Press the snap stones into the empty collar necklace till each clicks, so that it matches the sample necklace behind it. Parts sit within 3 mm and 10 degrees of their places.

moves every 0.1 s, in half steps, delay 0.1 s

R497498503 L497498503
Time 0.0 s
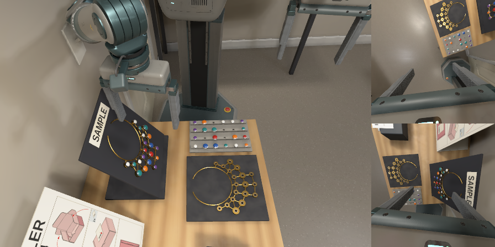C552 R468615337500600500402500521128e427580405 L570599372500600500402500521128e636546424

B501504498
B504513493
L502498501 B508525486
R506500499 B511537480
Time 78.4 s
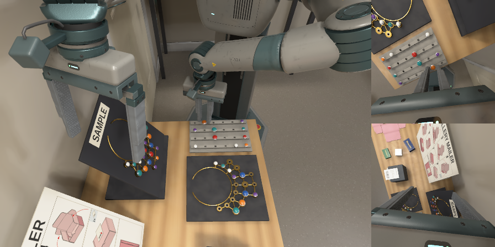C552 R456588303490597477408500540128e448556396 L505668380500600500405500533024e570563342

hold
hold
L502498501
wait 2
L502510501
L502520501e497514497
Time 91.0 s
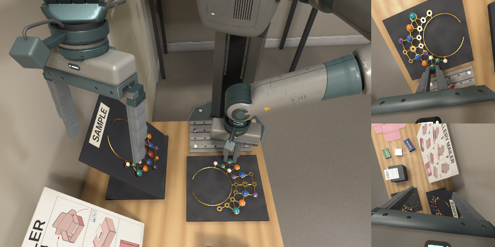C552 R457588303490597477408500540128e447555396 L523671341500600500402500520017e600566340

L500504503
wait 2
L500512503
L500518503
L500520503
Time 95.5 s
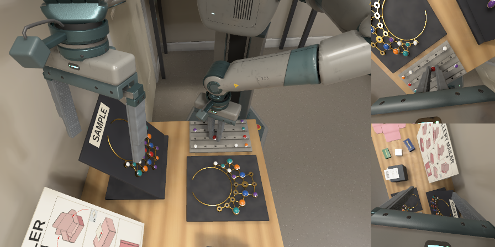C552 R456588303490597477408500540128e447555396 L513671362500600501411500545017e585565340

L501474498
L508468483
L518472465
L530482440
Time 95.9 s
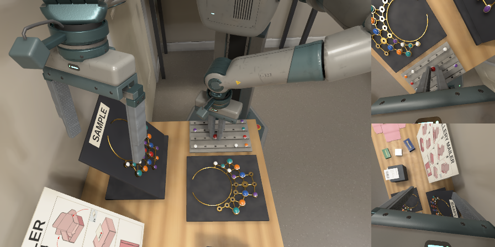C552 R456588303490597477408500540128e447555396 L514667361500600500411500546017e587563340

L541488417
L547494400e561504500
L552496390e557504502
L553498386
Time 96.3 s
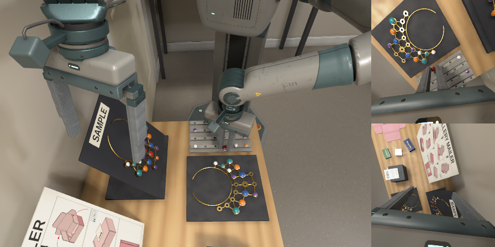C552 R457588303490597477408500540128e447556396 L522665343500600501411499546017e599563340

L552498388
L546504401
L538508418
L527510444
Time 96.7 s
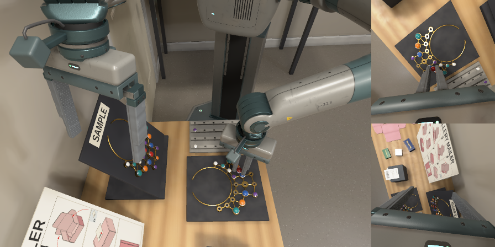C552 R457588303490597477408500540128e447556396 L530666327500600501411499546017e606564341

L516508464
L508504483
hold
hold
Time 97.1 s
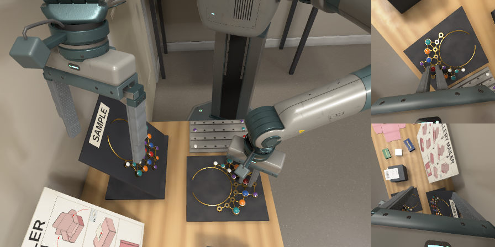C552 R457588303490597477408500540128e447556396 L533668320500600500411500546017e609567341

hold
hold
hold
L497496503
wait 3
L497506503
L497516503
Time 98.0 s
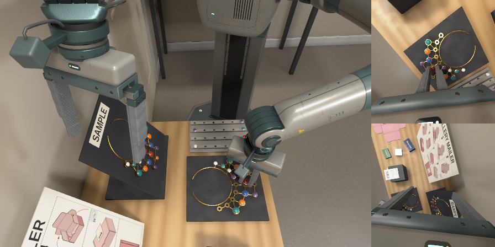C552 R457588303490597477408500540128e447556396 L533668320500600500411500546017e609567341

L499522504
L500520503
L500512503
hold
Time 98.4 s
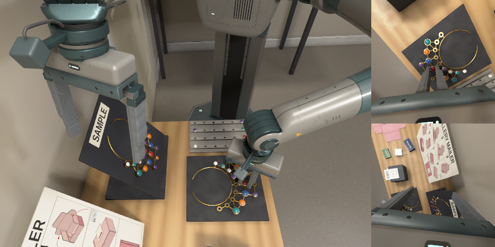C552 R457588303490597477408500540128e447556396 L532671320500600500411500546017e608569340

hold
hold
L500512503e487506497
L500518503
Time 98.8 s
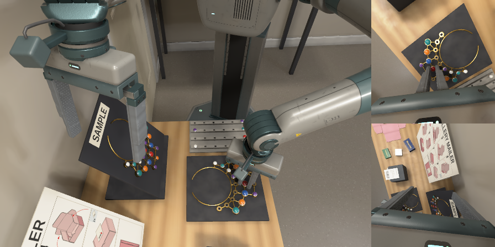C552 R457588303490597477408500540128e447556396 L532671320500600500411500546017e608569340

L500518503
hold
L500508503
L500500503500500500500
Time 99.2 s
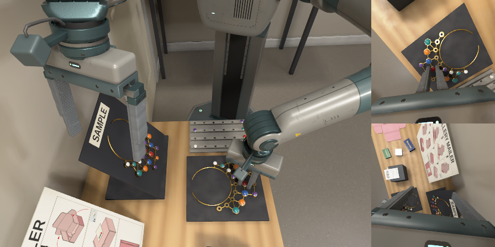C552 R457588303490597477408500540128e447555396 L532672320500600500411500545017e607569340

L500498503
hold
hold
hold
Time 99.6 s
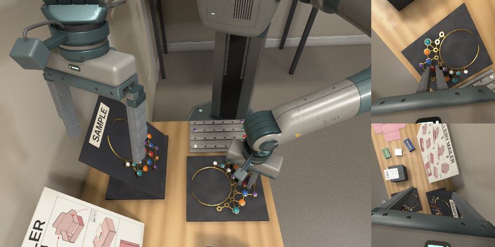C552 R457588303490597477408500540128e447556396 L532672320500600500411500545016e608569340

hold
L499492502
L499490502
L499488502
hold
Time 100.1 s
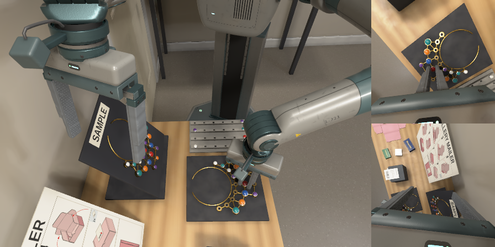C552 R457588303490597477408500540128e447555396 L532671320500600500411500545016e608568340

hold
hold
hold
L500502503
L500506503
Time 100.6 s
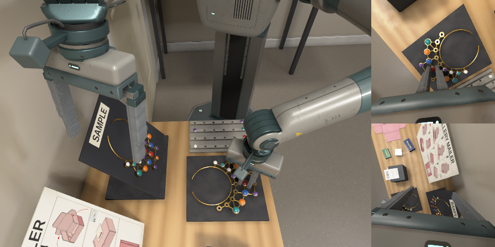C552 R457588303490597477408500540128e447555396 L532671320500600500411500545016e608568340

L500506503
L497502503500500500510
L497498503500500500505
hold
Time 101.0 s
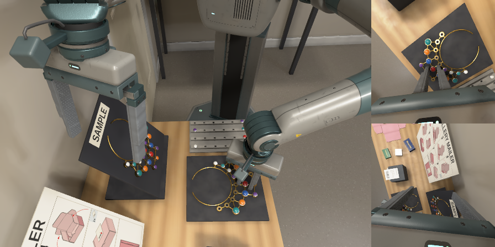C552 R457588303490597477408500540128e447555396 L532672320500600500411500545025e608569340

hold
L500496503
L500486503
L501476506500502500500
L504470521500516500500
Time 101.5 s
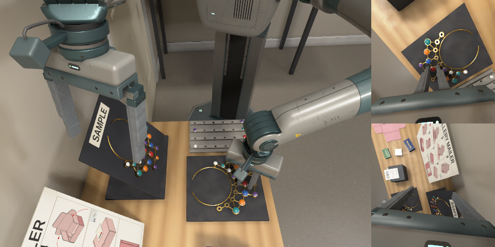C552 R457588303490597477408500540128e447555396 L532671320500600500411500545021e608569340

L506472543500532500500
L510480570500542500500e516482505
L516486592500546500497
L519492610500548500500
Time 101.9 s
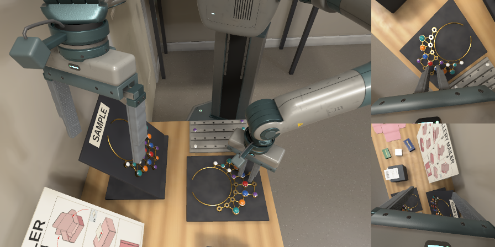C552 R457588303490597477408500540128e447555396 L533667326500600500419500558021e611566341

L521496617501548498500
L519502607501548498500e506496502
L515506589501546498500
L511510566501538498500
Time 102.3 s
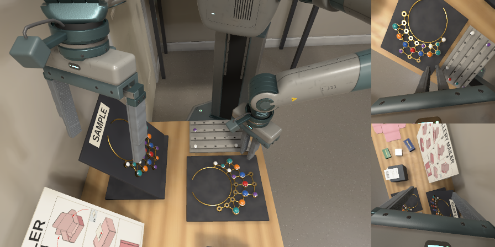C552 R457588303490597477408500540128e447555396 L537666345500600499439500579018e614564342

L506508543501530498500
L503506525
L500502513502508501500
hold
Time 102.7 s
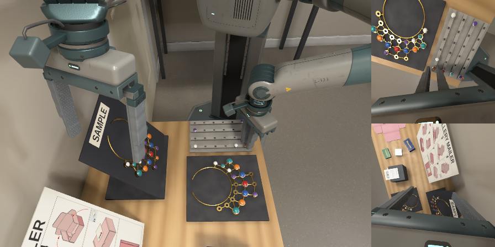C552 R457588303490597477408500540128e448556396 L538668353500600500456501590018e614564342

hold
hold
L499508502
L500518503498500499500
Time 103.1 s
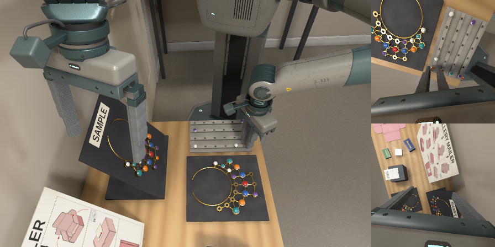C552 R457588303490597477408500540128e448556396 L538668354500600500456500590018e615564342

L500518503
hold
hold
hold
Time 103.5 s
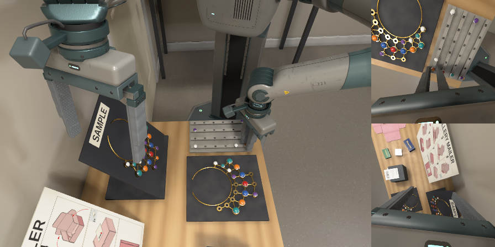C552 R457588303490597477408500540128e447556396 L538671354500600500456500590018e614566342

L500498503500500500482
hold
hold
hold
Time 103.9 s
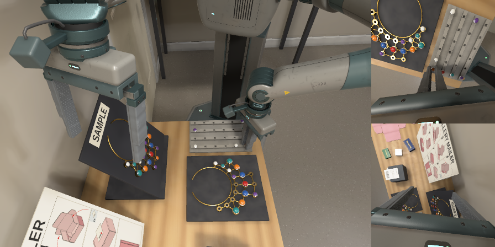C552 R457588303490597477408500540128e447556396 L539671354500600500456500590012e614566342

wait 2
L499486502
L498472499
L499466476
L499468450e509484505
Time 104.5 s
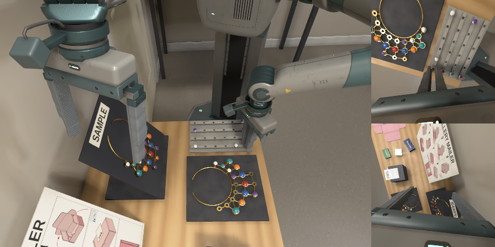C552 R457588303490597477408500540128e447556396 L539668353500600500456500590012e614565342

L501480416e510492503
L502490389e507502501
L502500373e500512497
L502504373e489520494
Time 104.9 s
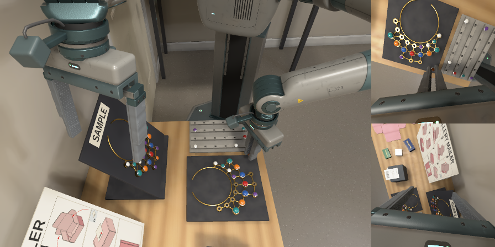C552 R457588303490597477408500540128e447556396 L539665338500600501456499590012e616563343

L502508399e485522493
L501510432e482518493
L501508467
L499504489
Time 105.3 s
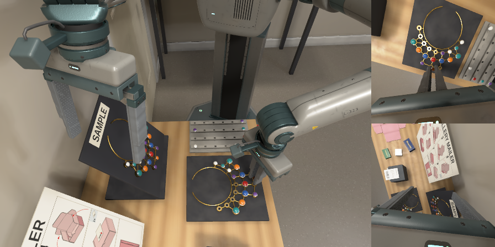C552 R457588303490597477408500540128e447556396 L539667321500600501456499590012e615566342

hold
hold
hold
L500508503
L500516503
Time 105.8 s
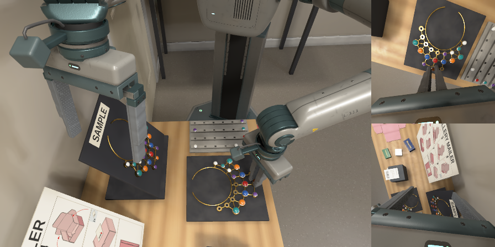C552 R457588303490597477408500540128e447556396 L539668320500600500456500590012e615566342

L500522503
L500518503
L500512503
hold
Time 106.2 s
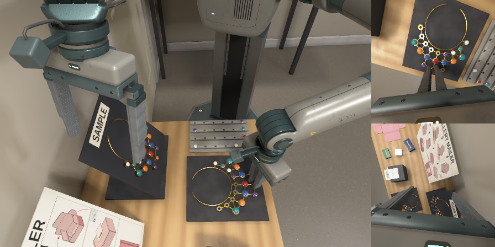C552 R457588303490597477408500540128e447555396 L539671320500600500456500590012e614569341

hold
hold
L500512503
L499518504
L500520503
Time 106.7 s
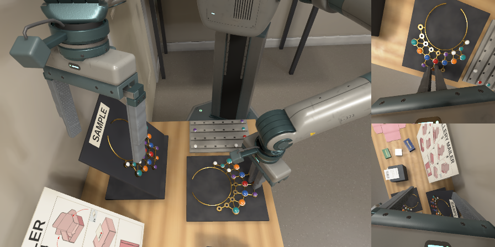C552 R457588303490597477408500540128e447556396 L539671320500600500456500590012e614569341

L499516504
L499508504
L499500504
L499498504
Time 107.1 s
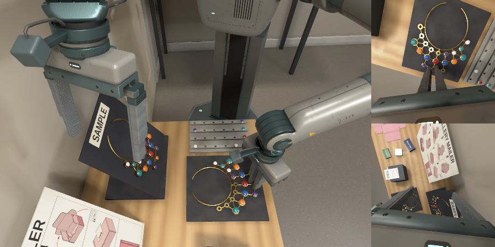C552 R457588303490597477408500540128e448556396 L539672320500600500456501590012e614569341

hold
hold
hold
hold
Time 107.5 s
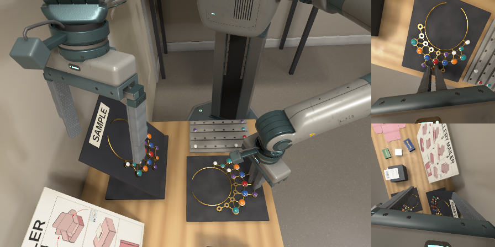C552 R457588303490597477408500540128e447556396 L539672320500600500457500590012e614569341

L500492503
L500490503
L499490502
hold
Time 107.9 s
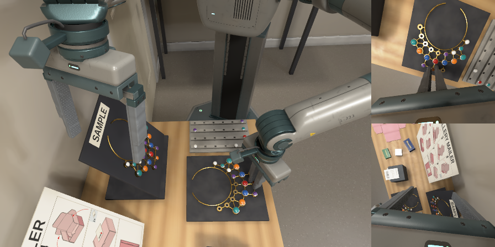C552 R457588303490597477408500540128e447555396 L539671320500600500456500590012e615569341

hold
hold
L500500503
L500506503
hold
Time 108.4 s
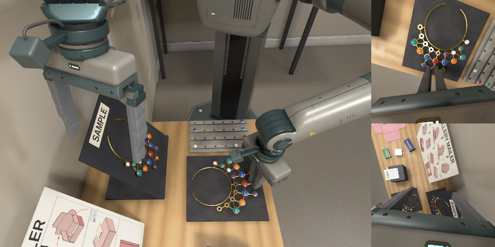C552 R457588303490597477408500540128e447555396 L539671320500600500457500590012e614569341

L500502503500500500510
L500500503500500500506
hold
L497498503
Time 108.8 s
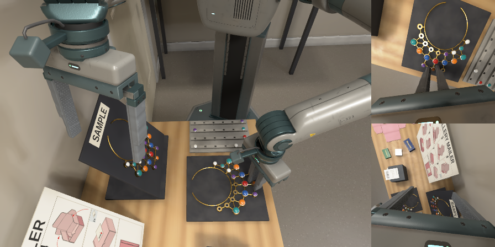C552 R457588303490597477408500540128e447555396 L539672320500600500456500590018e615569341

L497494503
L497486503
L499476507e494486501
L500474523500498500500
L499476546500496500500
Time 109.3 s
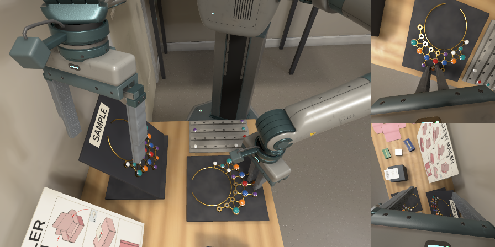C552 R457588303490597477408500540128e447556396 L539670320500600500456500590018e615568342

L500480574500494500500
L499484597500494500500
L498490617500494500500e500484503
L498492627501494498500e492482501
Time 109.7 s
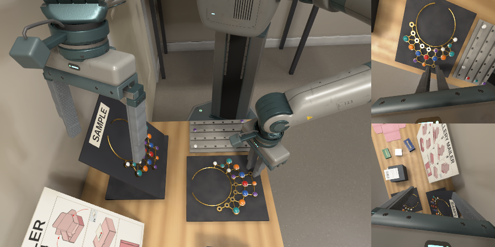C552 R457588303490597477408500540128e447555396 L539667333500600500453500589018e617564343

L497494634501494498500
L496496636501494498500
L498496637500494500500
L499498632502492501500
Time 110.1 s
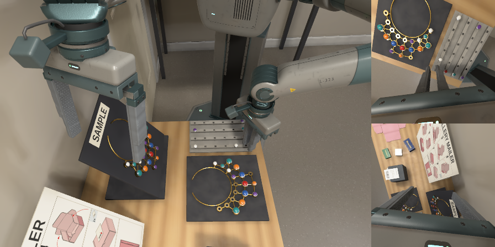C552 R457588303490597477408500540128e448556396 L539666353500600499451501587018e615562343

L498504617503492500500e456506491
L499510597503494500500
L499510568503496500500
L499508546501496498500
